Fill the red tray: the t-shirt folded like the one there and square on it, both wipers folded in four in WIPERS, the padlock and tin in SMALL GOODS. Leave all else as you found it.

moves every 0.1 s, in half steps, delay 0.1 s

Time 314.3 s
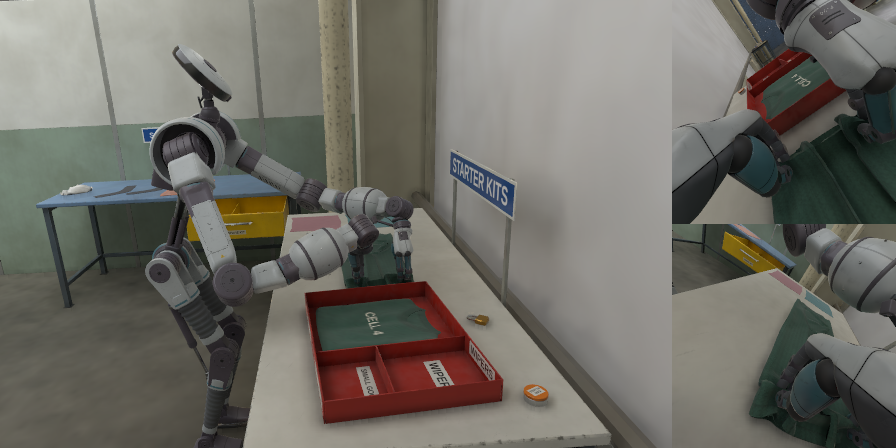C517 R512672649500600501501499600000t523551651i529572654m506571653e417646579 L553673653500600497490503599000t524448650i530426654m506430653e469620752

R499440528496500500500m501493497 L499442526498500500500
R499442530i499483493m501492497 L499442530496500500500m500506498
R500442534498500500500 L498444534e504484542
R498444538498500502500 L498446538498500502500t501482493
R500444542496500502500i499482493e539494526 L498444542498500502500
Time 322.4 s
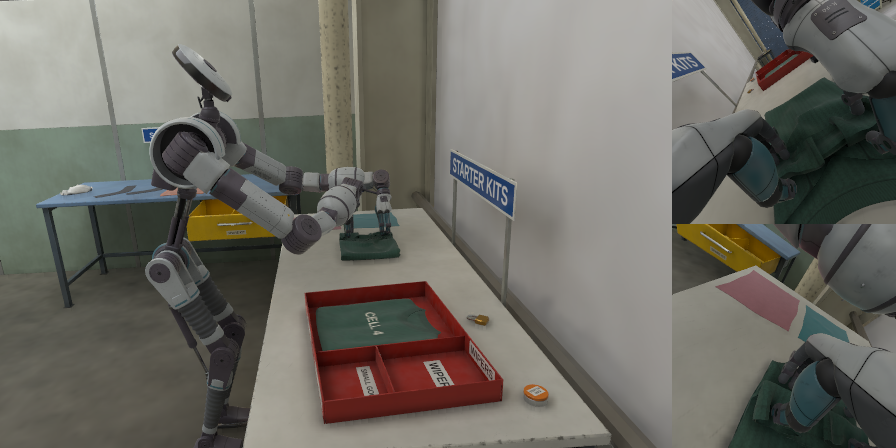C517 R507671777500600491500509600035t521530653i530585654m506586654e464633655 L547673780501600491491509599035t521470653i530414655m506415654e439618823

R499500520506500500500 L501500518
R497502530506500500500 L499504532504500500500
R496502542506500498500e505488518 L498504544506500500500
R496502548508500498500e515476517 L500502548508500500500
R498500548508500498500e521468517 L500502548508500500500
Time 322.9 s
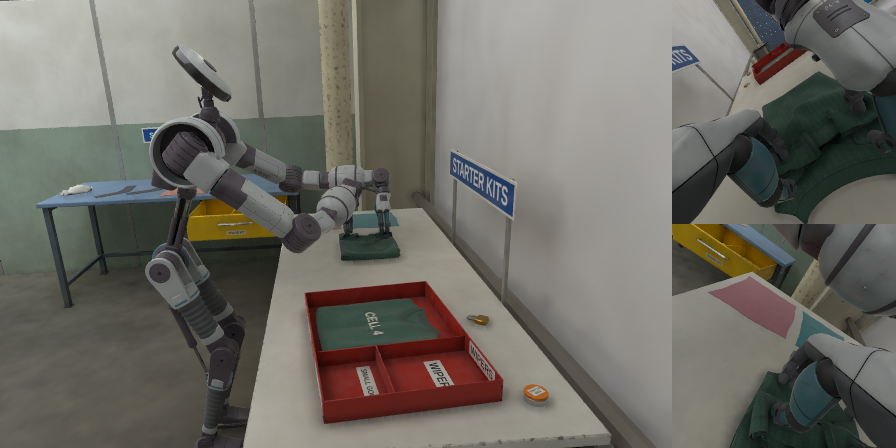C517 R506672783500600496500504600035t521530653i530585654m506586654e463633658 L547673787500600496491504599035t521470653i530414655m506415654e439616825

R498504548506500500500e521468521 L498504548
R498502550e525464529 L498502548
R498502550e522460533 L500502552
R498502550e520460535 L500502552
R496492544502504500500e521458527 L500494546502498500500
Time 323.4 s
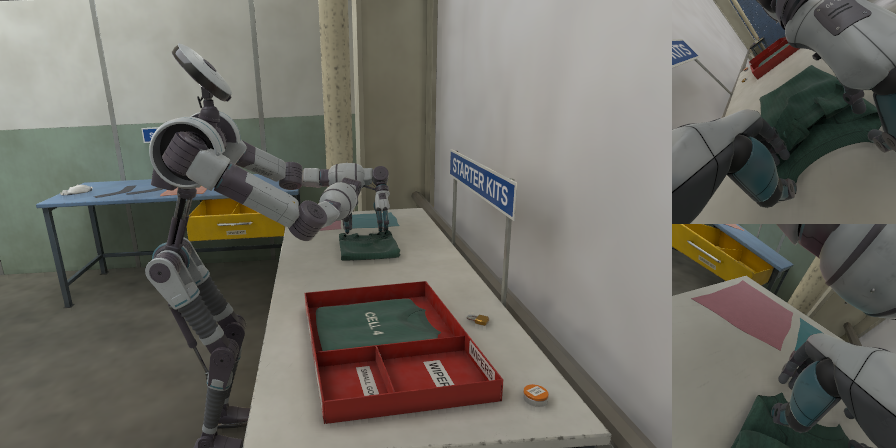C517 R505672796500600499500501600035t521530653i530585654m506586654e469623665 L546674800500600499491501600035t521470653i530414655m506415654e439613827

R491486530500508500500e523460513 L500486540
R487470517500510500500e528458497 L503470528500498500500
R488458505502508500500e531454487 L503458518500498500500
R490452500502508500500e533448484 L504452510502496500500
R490448500502506500500e533442486 L504448506
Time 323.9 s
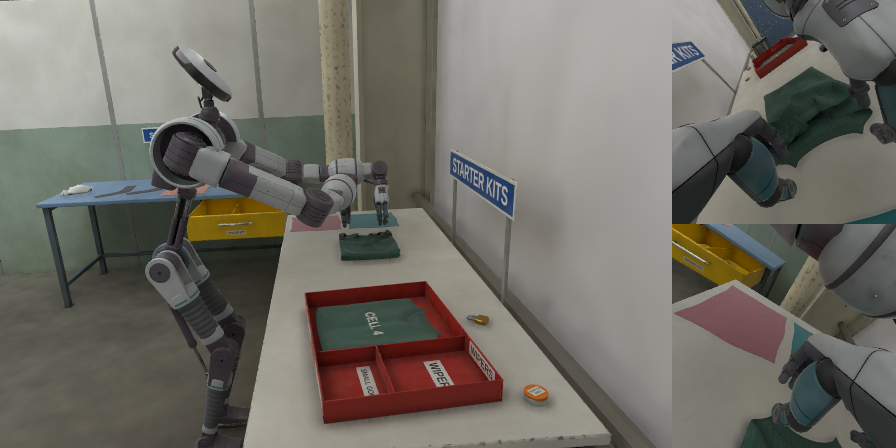C517 R503667803500600499506501600035t521530653i530585654m506586654e476611668 L547668809500600500489500599035t521470653i530414655m506415654e439609830

R490452500500506500500e531440489 L502452504
R492452500500506500500e524450491 L504450504
R492456500 L504456502498498500500
R492470498500504502500 L502470500
R498482500 L502482500
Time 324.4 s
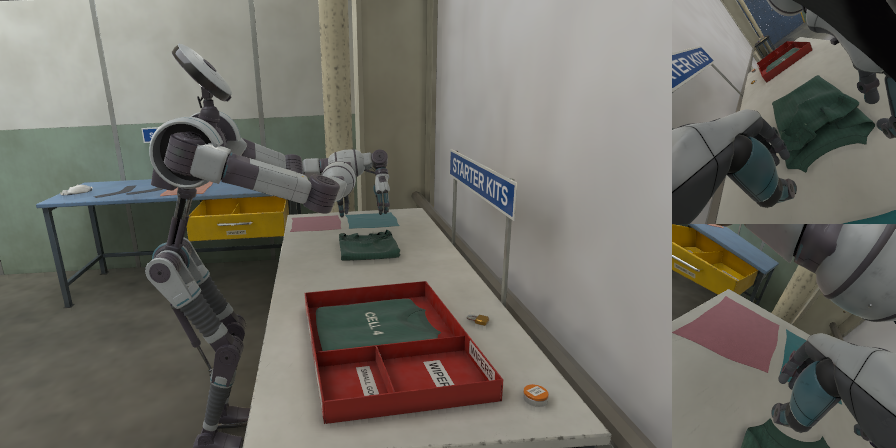C517 R500654803500600500512500599035t521530653i530585654m506586654e483598665 L548655811500600500487500599035t521470653i530414655m506415654e439604832

hold
R500500500
hold
hold
B500501499
B499504496
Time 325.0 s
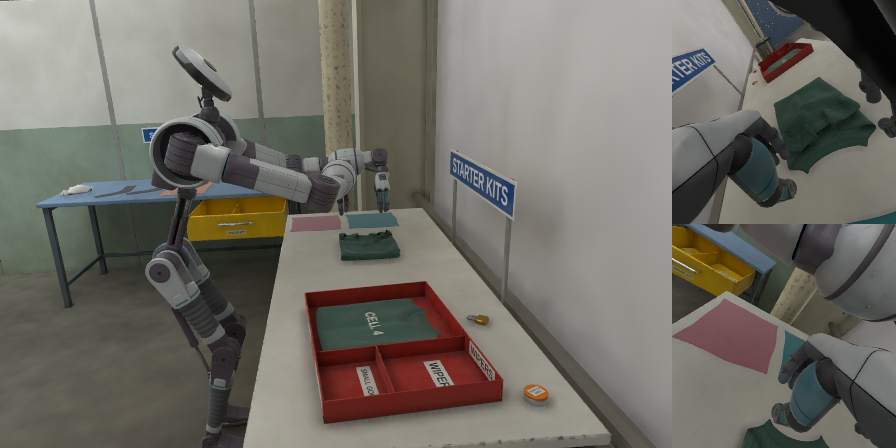C517 R500652803500600500513500599035t521530653i530585654m506586654e483598665 L548653811500600500487500599035t521470653i530414655m506415654e439604833

B497507493
B495510490
B494514487
B493518483
B492521480
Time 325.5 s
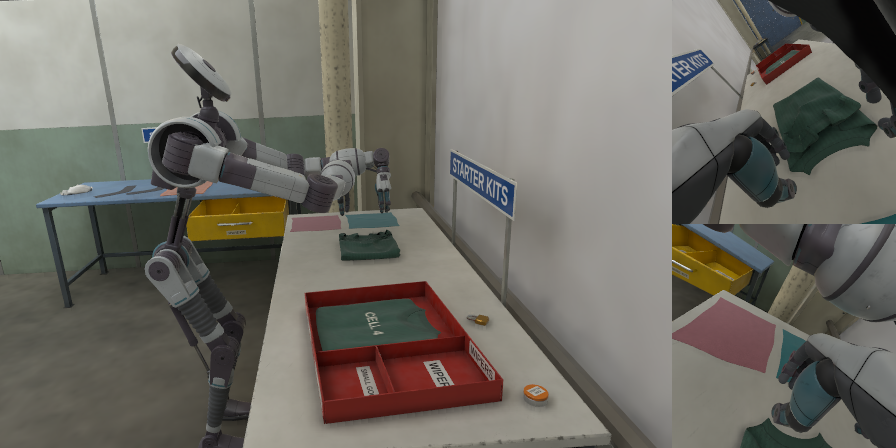C517 R501652803500600500516500599035t521530653i530585654m506586654e480598665 L549653809500600500490500599035t521470653i530414655m506415654e441604834

L500502502 B491523478
B490526475
B489528472
B488531470
B487533469
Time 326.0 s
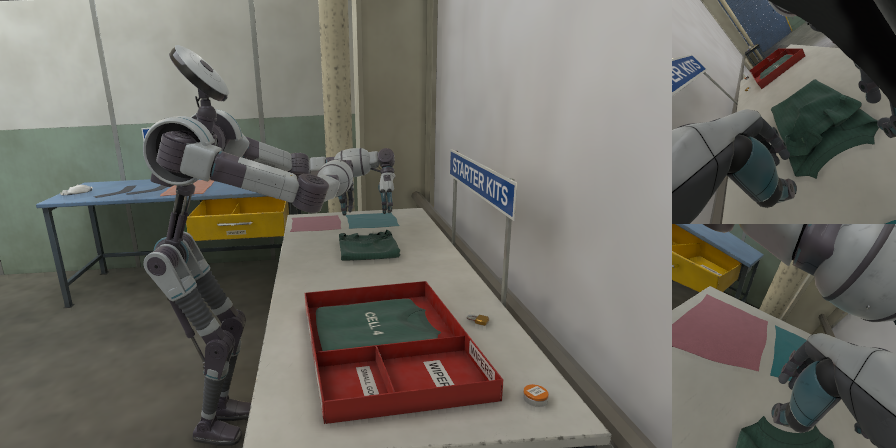C517 R505652803500600500524500597035t521530653i530585654m506586654e472598668 L553653805500600500498500600035t521470653i530414655m506415654e448604839

R500500502 B486535467
B486537465
B486538463
B485539462
B485540461
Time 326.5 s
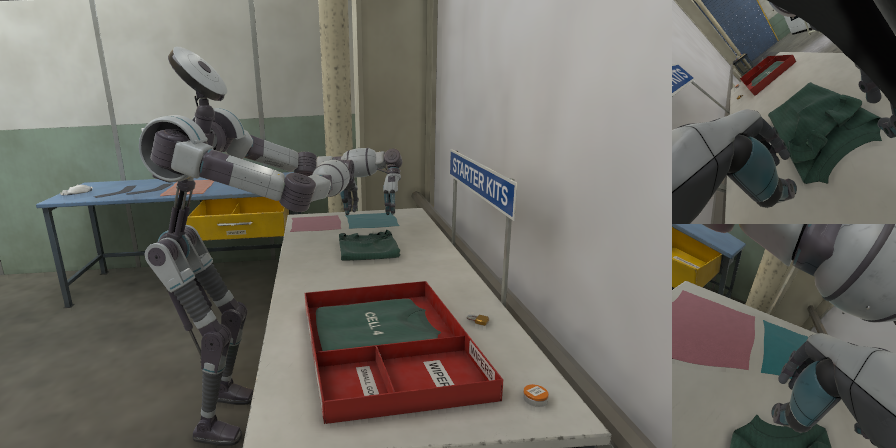C517 R509652803500600500536500593035t521530653i530585654m506586654e460598673 L558653799500600500511500599035t521470653i530414655m506415654e457604846

B485541461
B485541461
B484541461
B484540461
B485539462
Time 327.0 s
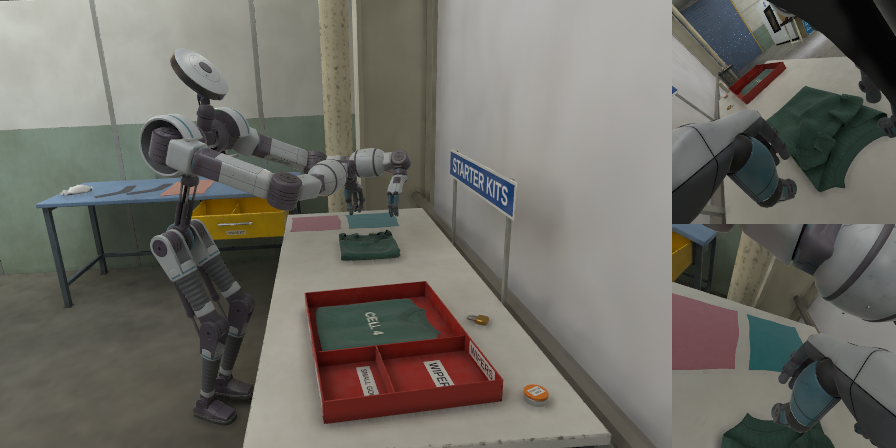C517 R514652802500600500548500588035t521530653i530585654m506586654e447598680 L562653791500600500524500597035t521470653i530414655m506415654e470604852

B486538463
B486537464
B486536465
B487534467
B488532469
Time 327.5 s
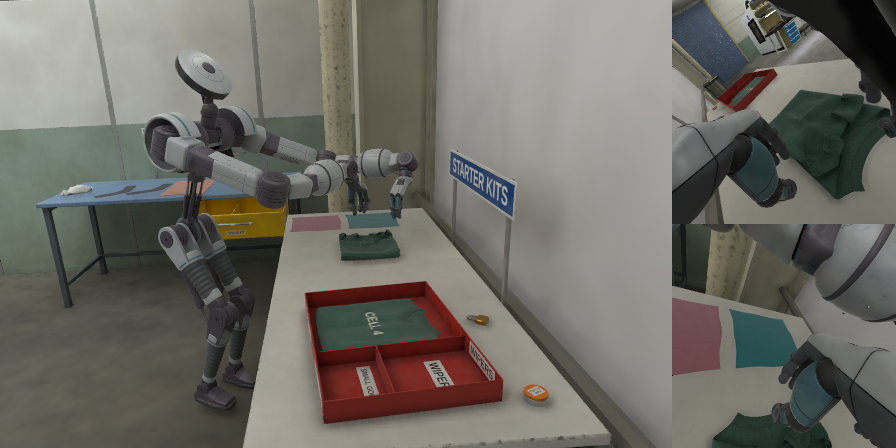C517 R520652799500600500561500579035t521530653i530585654m506586654e436598688 L565653782500600500538500592035t521470653i530414655m506415654e482604855

B488530472
B489527474
B490524476
B492522479
B493519482
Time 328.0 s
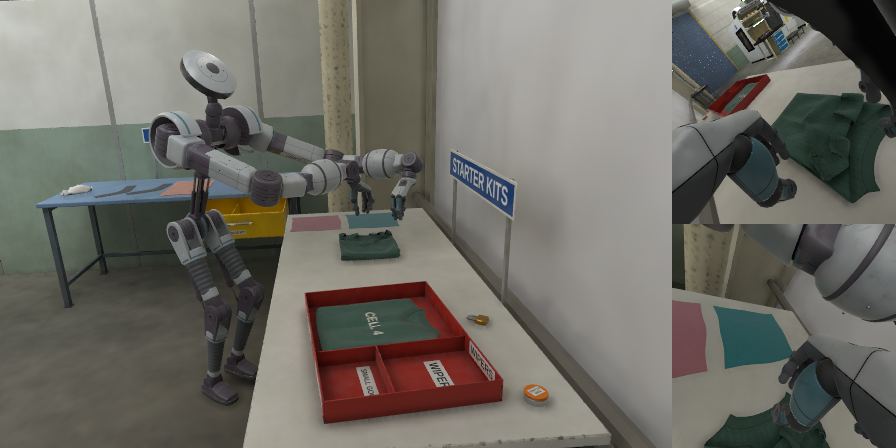C517 R523652798500600500569500573035t521530653i530585654m506586654e428598695 L566653776500600500547500588035t521470653i530414655m506415654e491604857

B494515485
B495512488
B496509492
B497505495
hold
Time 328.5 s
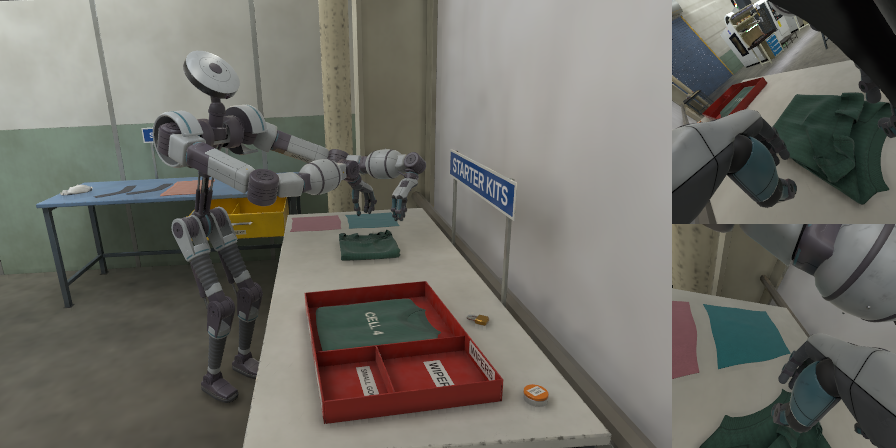C517 R525652797500600500572500569035t521530653i530585654m506586654e425598699 L567653772500600500552500585035t521470653i530414655m506415654e496604857

hold
hold
hold
hold
hold
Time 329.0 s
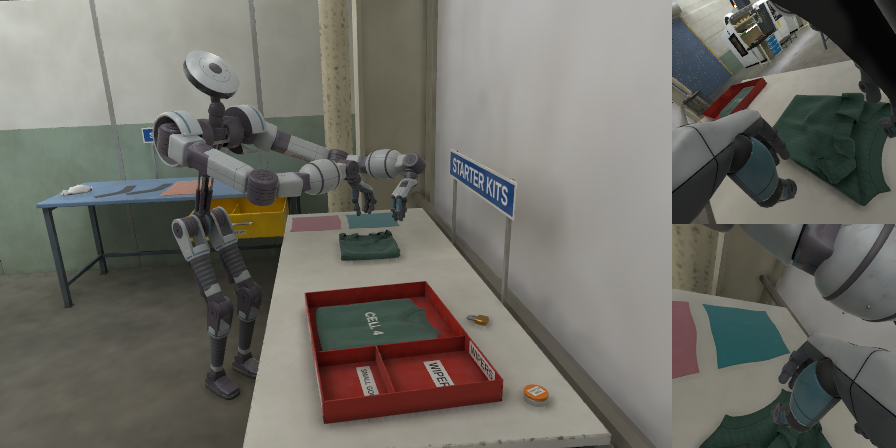C517 R525652796500600500573500569035t521530653i530585654m506586654e425598700 L567653772500600500552500585035t521470653i530414655m506415654e496604857

hold
hold
R499500498t500499500i500501500 Lt500499500i500501500
R492500489500508500500 L498500494500498500500t500501500i500499500m500499501
R481500477500516500500 L498500487500496500500
R469500461500524500500 L493500478502494499500t500501500m500499500
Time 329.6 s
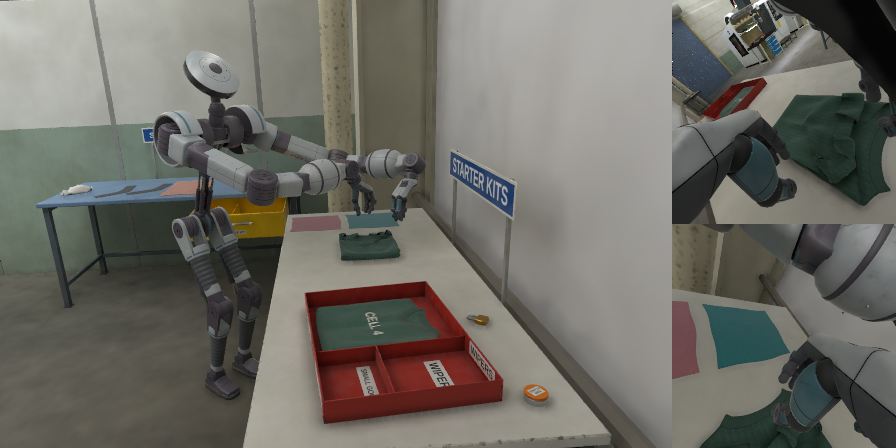C517 R524652796500600500574500567036t521530653i530586654m506586654e424598699 L567653772500600500552500586034t521469653i530415655m506415654e496604857

R459500451500530500500 L491500472502494499500
R457500448500534500500 L490500470502492499500
R459500448500536500500 L492500469502492499500
R462500448498536501500e462510458 L493500470502492499500
R463500450498534501500e466508463 L492502469500492500500
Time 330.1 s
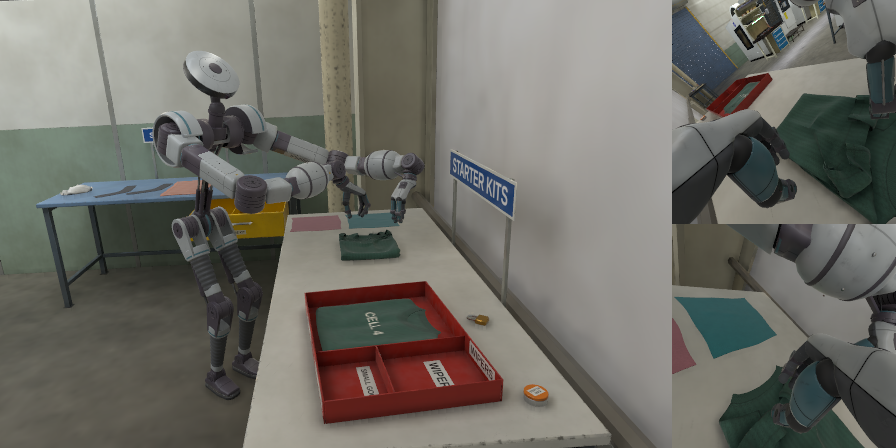C517 R514652784500600501590499545036t521530653i530586654m506586654e414602686 L565653765501600501546499589036t521470653i530413655m506414654e496605855

R467500452500534500500e467512469 L492502469500492500500
R469502451500534500500 L491504472502492499500
R473500450498534501500 L493500470502492499500
R474500452498534501500 L492500469500492500500
R478502454498536501500 L492502469500492500500
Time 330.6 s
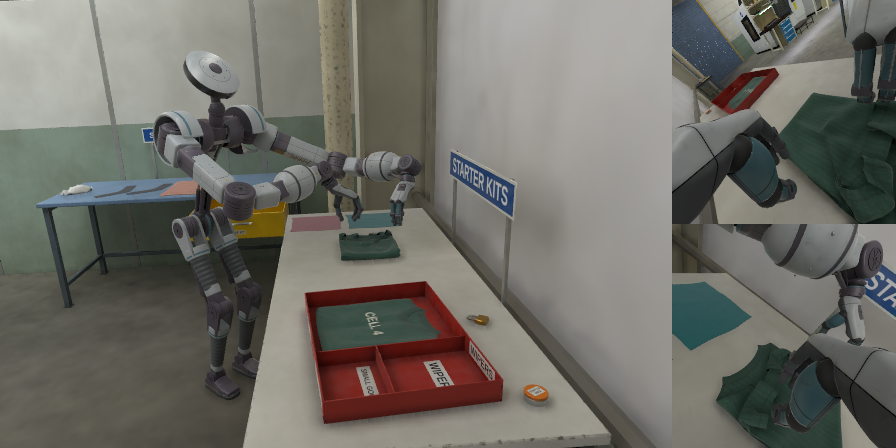C517 R506652772501600501598499517036t521530653i530586654m506586654e405605678 L563653758501600503540497592036t521470653i530413655m506414654e496606852

R481502454498536501500e483508487 L493502470502490499500
R484500455498534501500 L493502470502490499500
R487500455498534501500 L491502472502492499500
R492500456498534501500 L491504472502492499500
R497500455498534501500 L492502469502492499500
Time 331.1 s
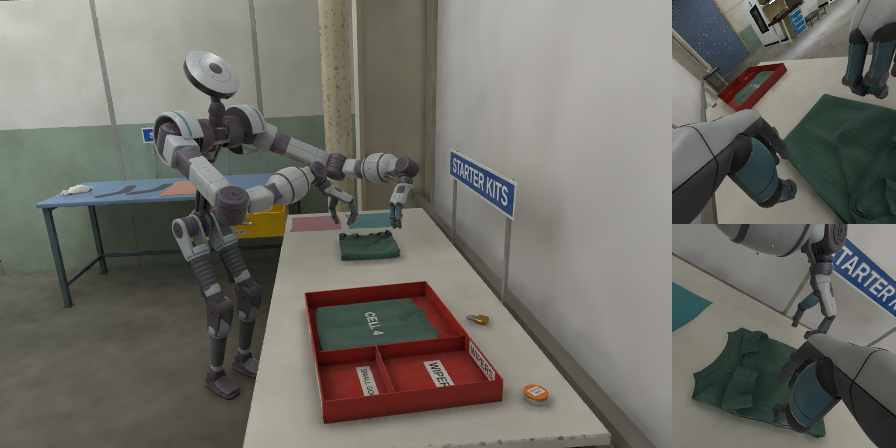C517 R501652759500600501599500485036t521530653i530586654m506586654e399609675 L561654749501600504532496595036t521470653i530413655m506414654e496608849

R498502457500534503500 L492504469502492499500
R500504456501534504500e498504501 L491504472502494499500
R500506456502534503500e500504503 L491504472502494499500
R501506457502534503500e498506504 L493504470500494500500
R502510459501534504500e500510507 L490506470500496500500
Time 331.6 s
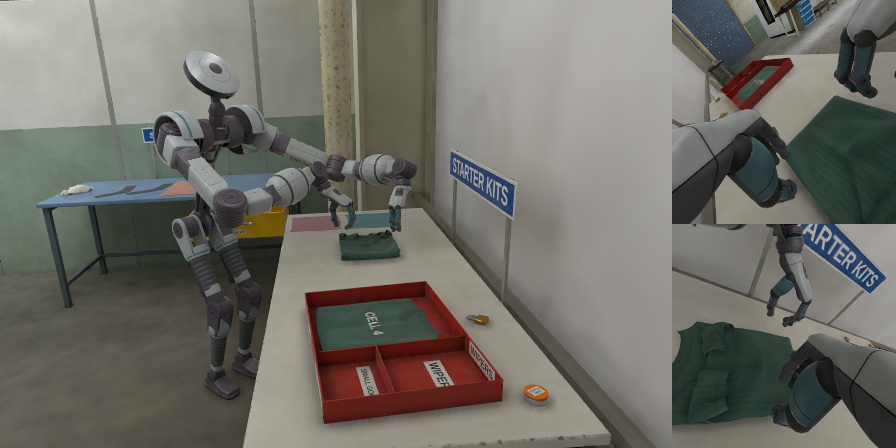C517 R500652746499600502588502452036t521530653i530586654m506586654e398611675 L559655741502600506525494597036t521470653i530413655m506414654e496609845

R504508458500536503500e503510510 L491506472502496499500
R505510459501536502500e503510510 L493510473502496499500
R505512459502534503500 L493510470502496499500
R506514461502534503500 L491512472502494499500
R508514460502534503500 L491510472502494499500
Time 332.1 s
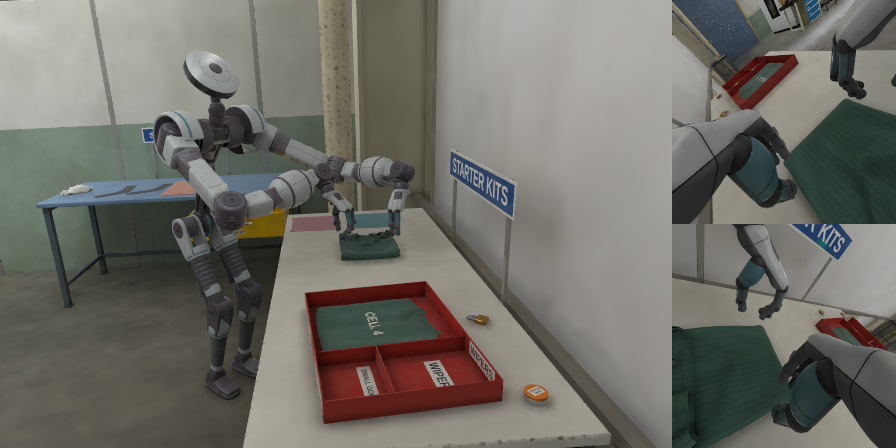C517 R501655735497600506568506427036t521530653i530586654m506586654e397614677 L557657733502600507521492597036t521470653i530413655m506414654e495610839

R512514462500534503500 L491510474503496500500
R514514462500534503500 L491512472502496499500
R516516464502534503500e515502517 L491514472502496499500
R517516463502534503500e519488509 L491514474502496499500
R517510470501526502500e520480503 L495510479502496499500
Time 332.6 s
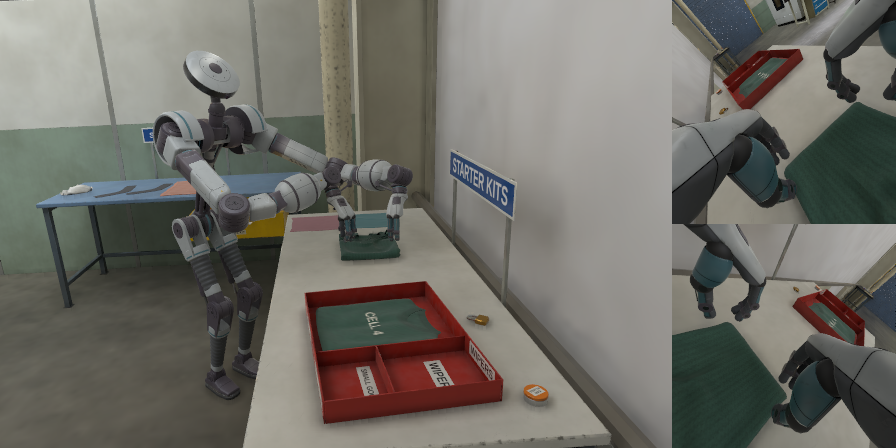C517 R504659725497600509541510409036t521530653i530586654m506586654e399617681 L554660726502600510517490598036t521470653i530413655m506414654e494611834

R512508479498518501500e516482501 L495508486
R507504490498510501500e510488500 L497504492
R502502499500504500500
hold
hold
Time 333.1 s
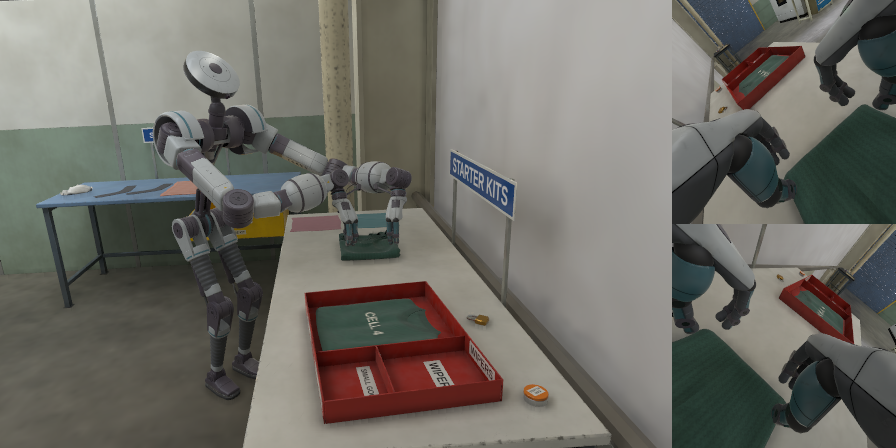C517 R507661720497599510526511404036t521530653i530586654m506586654e403613682 L553662722502599510515489598036t521470653i530413655m506414654e494612831

hold
hold
hold
L498500501
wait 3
R500506497t500498500i500502500m500503500 L500506497t500502500i500498500m500498500
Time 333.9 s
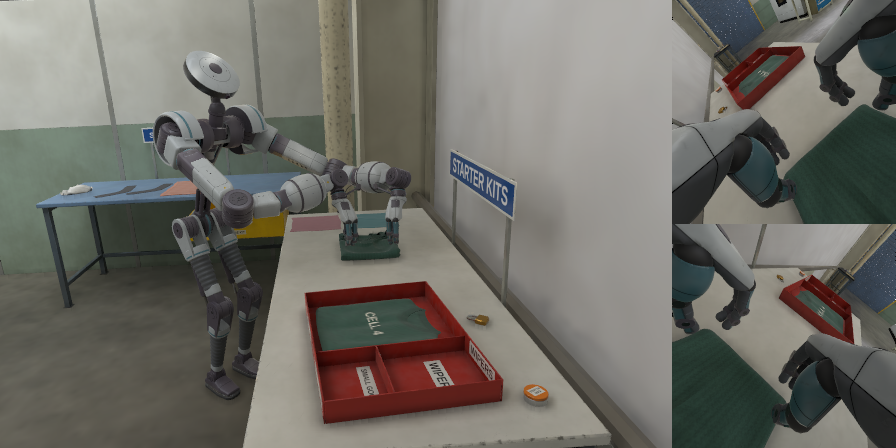C517 R507661720497599510527510404036t521530653i530586654m506586654e403614682 L553662723502599510515490598036t521470653i530413655m506414654e494612832

R501512494500502500500 L500514493500498500500e501498494
R500522490500504500500m500502500 L499522488m500498500
R500528490500504500500 L499526488500498500500
R500532493500504500500 L497532490
R501530494 L498532491500498500500
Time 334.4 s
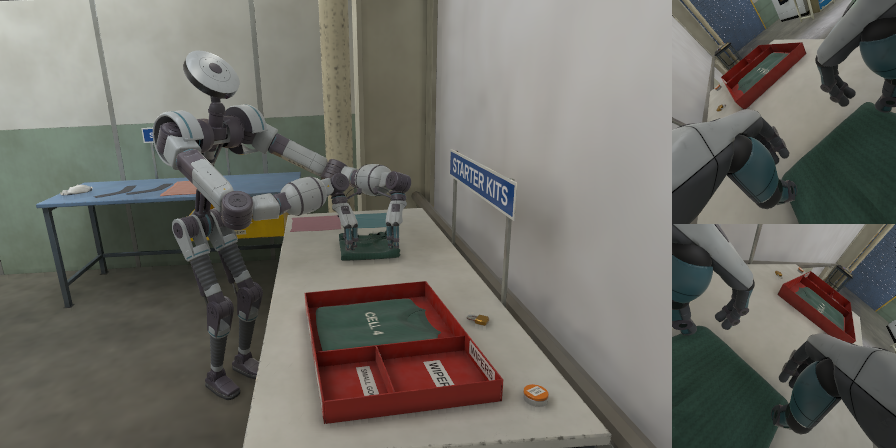C517 R507666718497599510524511404040t521528653i530588654m506588654e402615682 L553667721501599511514489598040t521472653i530412655m506412654e494612830

R502528496 L501530494
R499532498 L500532500
R498532501 L500532500
R500532500e498506504 L500532500
R502524499 L500526500
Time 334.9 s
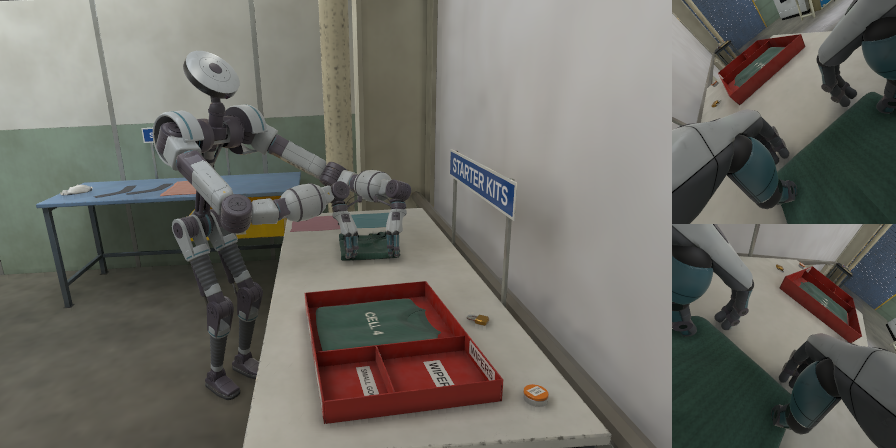C517 R507674718497599510524511403040t521528653i530588654m506588654e400619684 L553675720501599511513489599040t521472653i530412655m506412654e492615828

R500516500 L500520500
R498510501
hold
hold
hold
